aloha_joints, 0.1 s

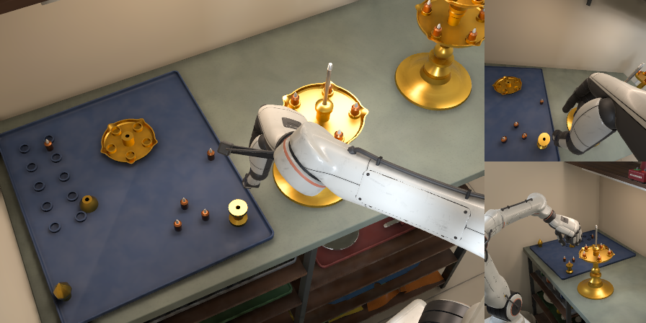R joints -23 -26 121 -54 69 66, 496 88 193, 23 20 -95, 71 -70 3, 27, tips 21 33 177, 21 101 179, 9 61 105, -14 57 94, -30 56 84. Torso joints 283. Base. Camera -40 506 1182, 46 -34 -82, -60 -80 -1
[-0.407, -0.459, 2.116, -0.934, 1.197, 1.155, 0.20, 0.021, 0.033, 0.177, 0.021, 0.101, 0.179, 0.009, 0.061, 0.105, -0.014, 0.057, 0.094, -0.030, 0.056, 0.084, 0.283, 0.000, 0.000, 0.000]

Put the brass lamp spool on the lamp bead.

[-0.487, -0.430, 2.210, -1.036, 1.218, 1.388, 0.20, 0.021, 0.033, 0.177, 0.021, 0.100, 0.178, 0.009, 0.062, 0.106, -0.014, 0.057, 0.094, -0.030, 0.056, 0.084, 0.283, 0.000, 0.000, 0.000]
